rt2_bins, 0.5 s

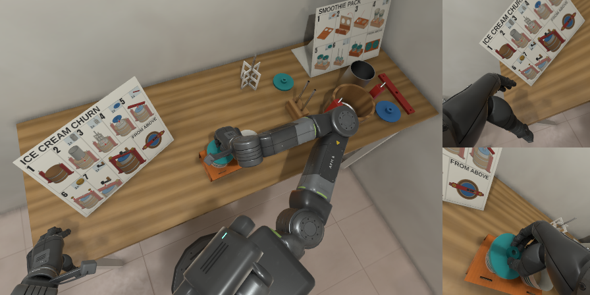R 388 -239 145, 2 2 -100, 95 -32 1, 19, tips 15 28 124, 22 63 125, 4 61 125, -13 56 122, -27 58 109. L 376 284 196, 1 0 -100, -99 17 -1, 96, tips 15 12 123, 21 -104 125, 4 -106 125, -13 -107 121, -28 -104 102. Base. Camera 139 39 949, 29 -32 -90, -62 -78 8

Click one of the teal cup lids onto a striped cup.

0 129 128 135 128 128 128 243 128 129 128 128 128 128 128 127 128 128 128 128 128 128 128 129 128 128 128 128 128 0 128 128 128 128 128 128 128 128 128 128 128 128 128 128 128 128 128 128
